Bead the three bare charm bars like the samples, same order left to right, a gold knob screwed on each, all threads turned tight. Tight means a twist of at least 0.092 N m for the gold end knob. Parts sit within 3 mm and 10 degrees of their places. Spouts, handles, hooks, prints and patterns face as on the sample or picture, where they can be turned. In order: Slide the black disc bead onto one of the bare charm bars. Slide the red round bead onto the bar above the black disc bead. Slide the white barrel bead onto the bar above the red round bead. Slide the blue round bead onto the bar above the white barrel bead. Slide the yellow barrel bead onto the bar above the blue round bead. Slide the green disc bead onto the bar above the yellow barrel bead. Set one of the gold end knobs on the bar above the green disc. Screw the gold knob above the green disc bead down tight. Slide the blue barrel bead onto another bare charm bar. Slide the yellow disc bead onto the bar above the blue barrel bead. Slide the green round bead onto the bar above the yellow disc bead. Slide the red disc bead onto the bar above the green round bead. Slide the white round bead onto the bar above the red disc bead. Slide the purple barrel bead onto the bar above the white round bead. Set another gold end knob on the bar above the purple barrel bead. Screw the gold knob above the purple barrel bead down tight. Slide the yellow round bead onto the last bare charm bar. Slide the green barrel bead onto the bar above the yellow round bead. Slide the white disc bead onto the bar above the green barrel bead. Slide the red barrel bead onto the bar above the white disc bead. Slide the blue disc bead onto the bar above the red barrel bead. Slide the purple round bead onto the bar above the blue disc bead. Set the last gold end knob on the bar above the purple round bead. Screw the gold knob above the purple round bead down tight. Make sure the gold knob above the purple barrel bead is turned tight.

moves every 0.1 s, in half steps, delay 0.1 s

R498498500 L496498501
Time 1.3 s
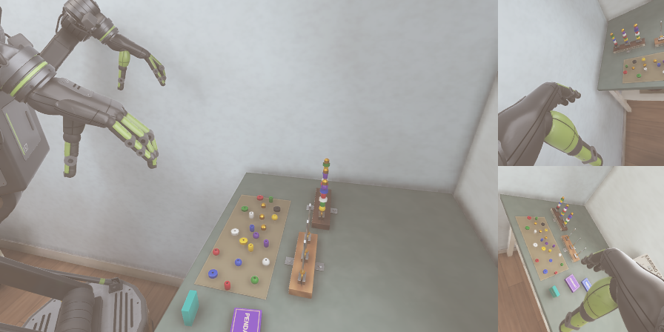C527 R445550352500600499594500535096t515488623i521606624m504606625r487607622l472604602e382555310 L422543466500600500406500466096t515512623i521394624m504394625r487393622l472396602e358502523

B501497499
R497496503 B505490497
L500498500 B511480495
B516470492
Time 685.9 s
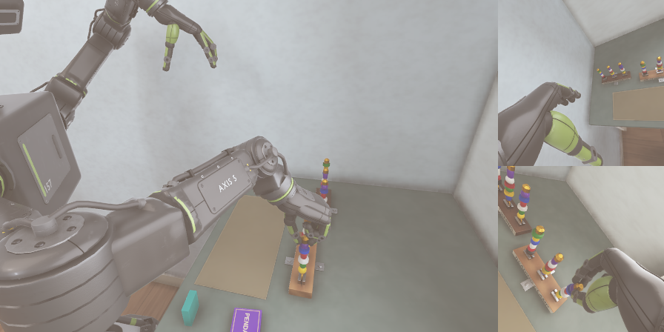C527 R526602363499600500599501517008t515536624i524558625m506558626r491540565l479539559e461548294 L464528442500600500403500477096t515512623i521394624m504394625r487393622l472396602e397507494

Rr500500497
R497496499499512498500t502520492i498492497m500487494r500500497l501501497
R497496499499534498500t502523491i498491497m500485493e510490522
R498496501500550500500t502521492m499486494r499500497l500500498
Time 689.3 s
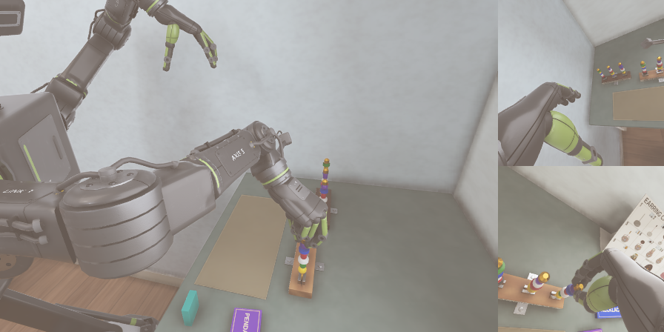C527 R526602364499600500584501446005t511537624i524555624m506558626r490543556l478542551e467545310 L464528442500600500403500477096t515512623i521394624m504394625r487393622l472396602e397508493

R497494499500504500500
hold
hold
R500494500500510500500t513526489m499484492
R500494500500516500500
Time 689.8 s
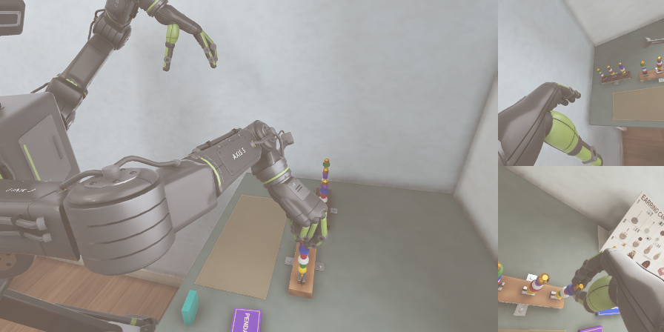C527 R526602364499600500583501444005t511536624i524555624m506558626r490543556l478542551e467545311 L464528442500600500403500477096t515512623i521394624m504394625r487393622l472396602e397508493

R500494500502512499500
hold
Rt514527488m497483491
hold
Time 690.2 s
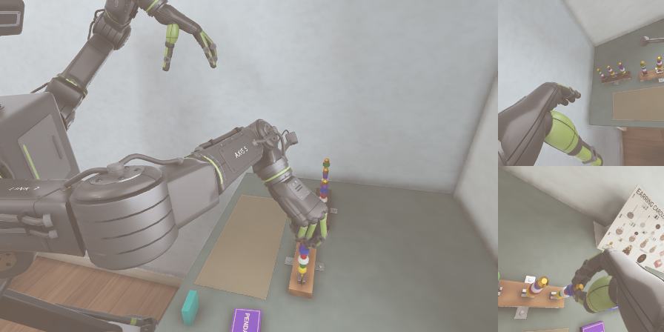C527 R526602363499600500579501439005t511536624i524554624m508558626r490543556l478542551e468546312 L464528442500600500403500477096t515512623i521394624m504394625r487393622l472396602e397508493

R499494498500500500500t511521492i498494498m499487494
R501494497500496500500t503506498i499497499m504500500
R501490497500494500500t498498500i500500499m504506502
R502470499t498496500i500501499m503508502
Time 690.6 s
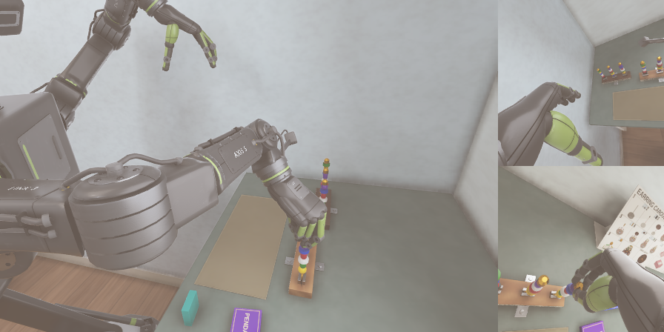C527 R525602363499600500580501440005t513536624i525557625m505554625r490543556l478542551e467546312 L463528442500600500403500477096t515512623i521394624m504394625r487393622l472396602e397508493

R501450504t498495500i499502499m502509501
R499458509500486500500t501494500i499507501m501509500r500498504l500498504
R499476515500472500500t503495500m500505499l500499503
R502488516500466500500m499502499r500498507l501498506e496492489
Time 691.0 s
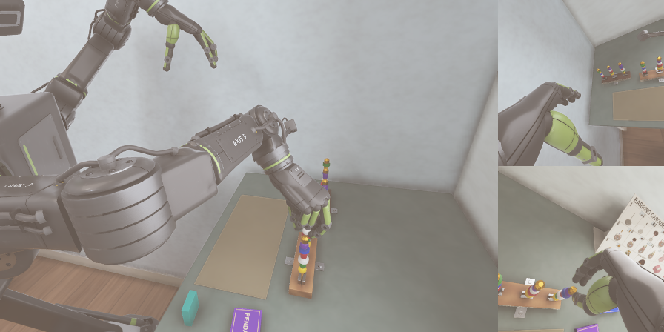C527 R526594365499600500585501447019t512529624i524562625m507565626r490542558l478541553e467543311 L464528442499600500403500477096t515512623i521394624m504394625r487393622l472396602e397508493

R502494516500464500500i500502500r500500504l501500503e495492487
R502498516500462500500i500501500r500500504l500500503
R502500516500464500500l500500502
R502500516500464500500r500500502
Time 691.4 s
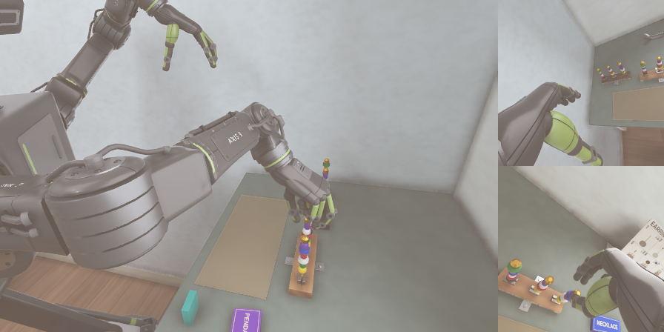C527 R527594368499600500596501472022t514528624i524565625m506566625r490541563l478540557e466542308 L464528442500600500403500477096t515512623i521394624m504394625r487393622l472396602e397507494

R501500515502464499500r500500502
R501500515502464499500l501500501
R501502515500464500500r500499501
R503502514500466500500
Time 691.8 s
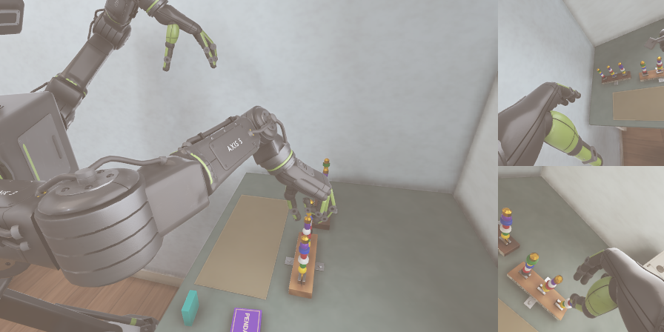C527 R528594372499600500600501499022t514528624i524565625m506566625r490541566l479540559e465544305 L464528442500600500403500477096t515512623i521394624m504394625r487393622l472396602e397507494

R503502514502466499500l500499501
R502502516502464499500
R503504518500464500500e500502500
R503504520500468500500
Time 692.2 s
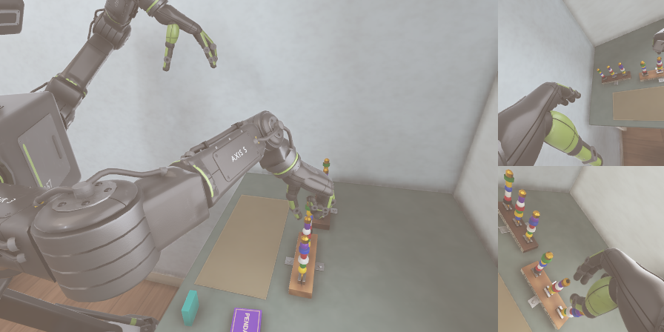C527 R529595376499600500597501526022t514528624i524565625m506566625r490540566l479539560e465546304 L464528442500600500403500477096t515512623i521394624m504394625r487393622l472396602e397507494

R503502518500476500500
R502502510500486500500
hold
hold
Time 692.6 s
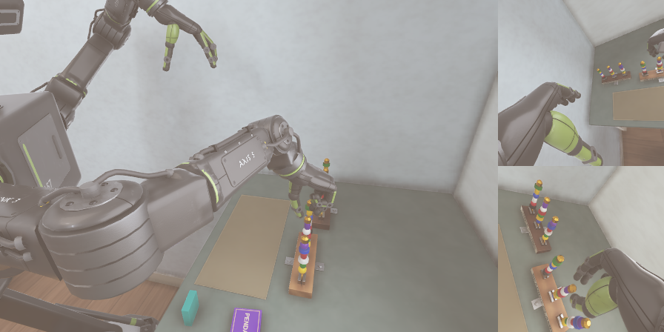C527 R530596379499600500591501541022t514528624i524565625m506566625r490540566l479539560e465546305 L464528442500600500403500477096t515512623i521394624m504394625r487393622l472396602e397507494

hold
R497512499
R497524499
R497526499
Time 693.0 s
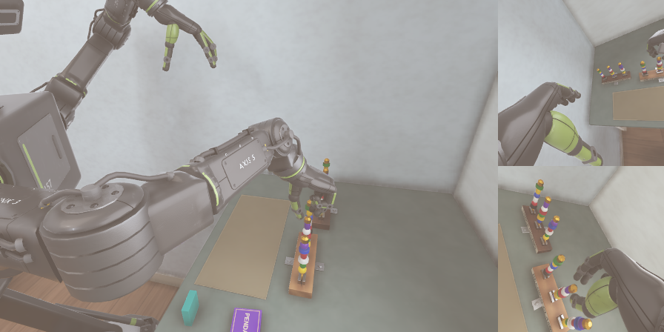C527 R530599379499600500591501540022t514528624i524565625m506566625r490540566l479539560e465548305 L464528442500600500403500477096t515512623i521394624m504394625r487393622l472396602e397507494

R498518501
hold
hold
R497498499
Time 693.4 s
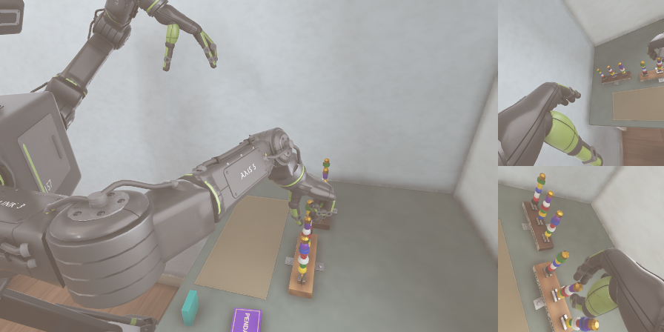C527 R530602379499600500592501540022t514528624i524565625m506566625r490540566l479539560e466549305 L464528442500600500403500477096t515512623i521394624m504394625r487393622l472396602e397507494

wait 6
R498500501t501504500i500496500m500495500
R498500501501500497500
R498500501i500496500m500495500
R497498499500500500500t500503500i500496500m500495500
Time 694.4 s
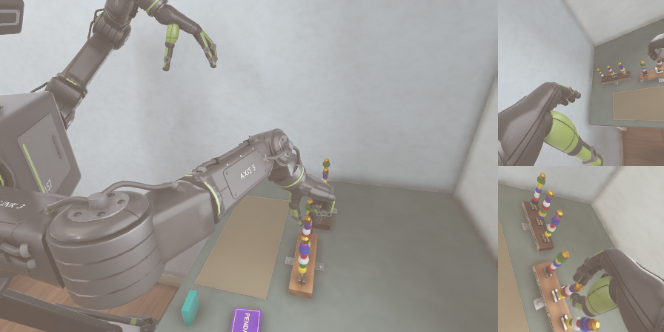C527 R530602379500600501592500540015t515531624i524561625m506561625r490540566l479539560e466549304 L464528442500600500403500477096t515512623i521394624m504394625r487393622l472396602e397507494

Ri500496500m500495500
Rt500503500i500497500m500495500
Rt500503501i500501500m500501500
Rt500502499i499498499m500497498
Rt501512496i498493497m499492496r500500498l500501498
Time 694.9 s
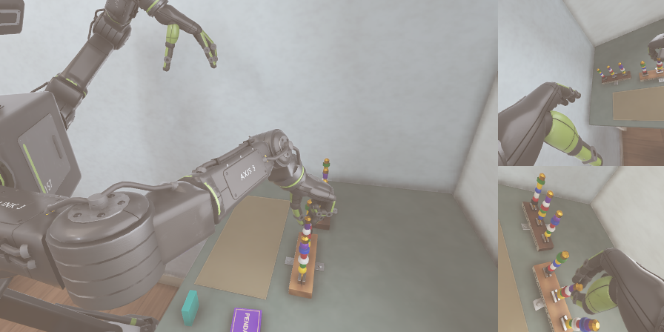C527 R530602379499600500592500540010t515534624i524559625m507559626r490540566l479539560e466549304 L464528442500600500403500477096t515512623i521394624m504394625r487393622l472396602e397507494

Rt502520492i498487496m499487494r500500497l501500497
Rt503522491i498486495m499486494r500500497l501501497
R498498501500504500500t503522491r500500497l501501497
R497496499500524500500i497489496r500500497
R496496500500544500500i497490496r500500497l500500498
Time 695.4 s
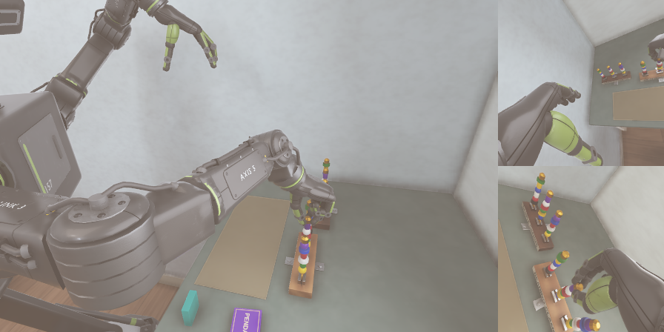C527 R530602379499600501593500537006t514536623i524556625m506557625r490540562l479540556e466549305 L464528442500600500403500477096t515512623i521394624m504394625r487393622l472396602e397507494

R497496499500554500500t504522491r500500497l500500498
R497496499500552500500e509486535
R497496499499534498500t507522491m499486493r500501497l500501498
R498496501
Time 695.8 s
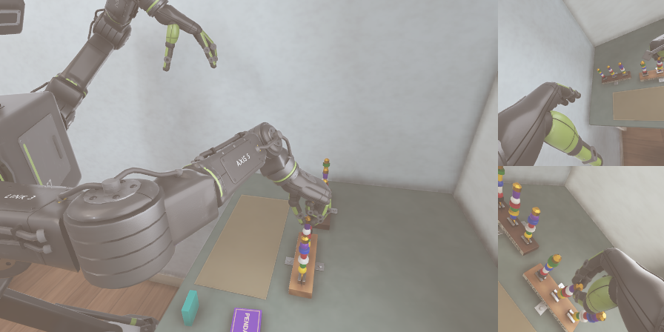C527 R530602379500600501600500502005t512536623i524557625m506556625r490540559l479540553e467547311 L464528442499600500403500477096t515512623i521394624m504394625r487393622l472396602e397507494

hold
Ri497487495m499490494r500501499l500501498
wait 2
Rt507522491m500491495r499501499
R498494501
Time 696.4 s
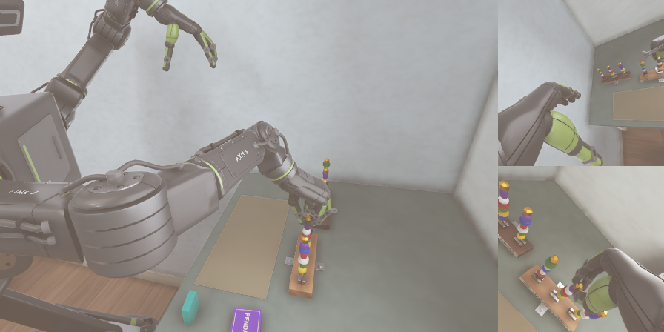C527 R530602379500600500600500500005t513536623i523557625m505555624r490542556l478542551e467547311 L464528442500600500403500477096t515512623i521394624m504394625r487393622l472396602e397507493

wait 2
R498496501500516500500
R499496503500530500500t506515494i498490496m501494497r500501500
R499494503500522500500t506517494m501493497
R498494501500508500500t506516494
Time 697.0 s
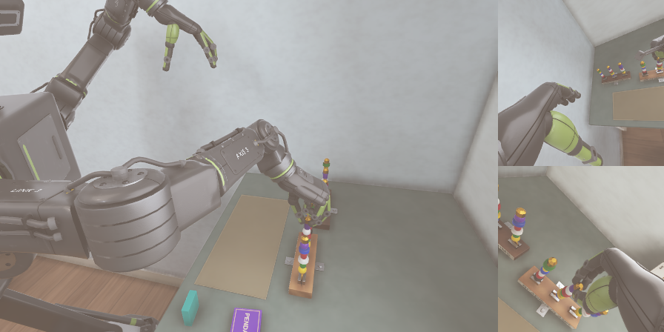C527 R530602379500600500599500487006t513536623i523556625m505556625r490543556l478542550e468547315 L464528442500600500403500477096t515512623i521394624m504394625r487393622l472396602e397507493

Rt507519493m500491496
Rt507522492i498489496m499489495
R496496501500502500500t507523490i498488495
R499496503500516500500
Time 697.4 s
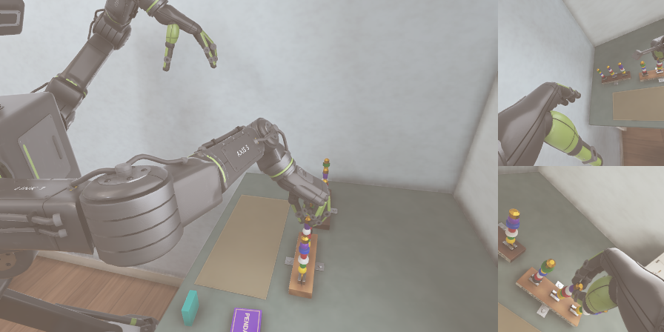C527 R530602379500600501599500484005t514536623i524556625m505556625r490543556l478542550e468547315 L464528441500600500403500477096t515512623i521394624m504394625r487393622l472396602e397507493

R499496503500530500500t507522491
R499494503500522500500
R499494503500508500500
hold
